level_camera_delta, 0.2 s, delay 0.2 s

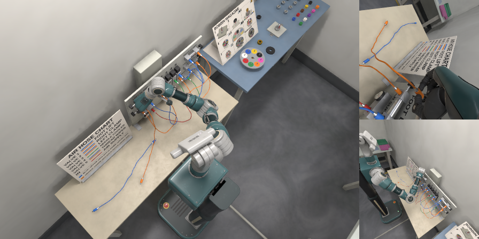R -147 1420 677, -19 91 36, -63 16 -76, 2, tips 18 35 107, 18 58 108, 6 46 63, -10 43 56, -22 41 51. Base. Camera 1702, 4 92 39, 100 -4 0

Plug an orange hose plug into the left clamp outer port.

R495499505500501500498t500508496i502491495m500500500r500500500l500500500 B500500500
